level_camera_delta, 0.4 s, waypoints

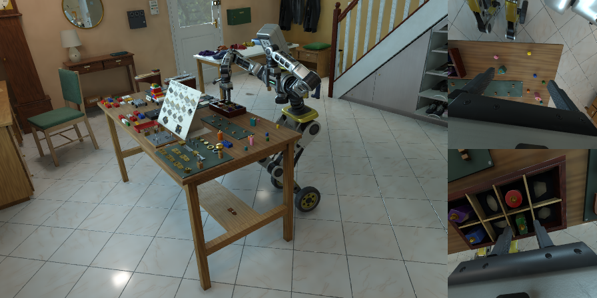R -37 727 2237, 0 100 0, -51 0 86, 45. L 240 556 1859, 0 100 0, 38 0 -93, 110. Base. Camera 1609, -4 45 89, 100 8 0

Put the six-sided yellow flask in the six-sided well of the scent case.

R424471491500551500500 L500500500 B500500500
